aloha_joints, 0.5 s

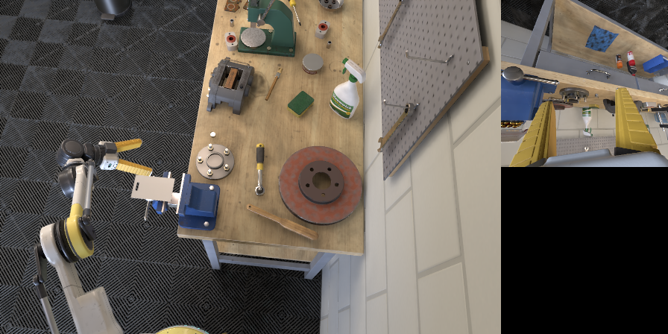R joints -60 73 131 -54 95 81, 557 500 985, 65 -48 -59, 47 87 -18, 111. Torso joints 261. Camera 274 -159 2350, 32 23 -92, 61 -79 1
[-1.051, 1.279, 2.292, -0.940, 1.659, 1.412, 1.00, 0.261]

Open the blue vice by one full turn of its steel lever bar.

[-1.071, 1.355, 2.463, -1.004, 1.595, 1.448, 1.00, 0.261]
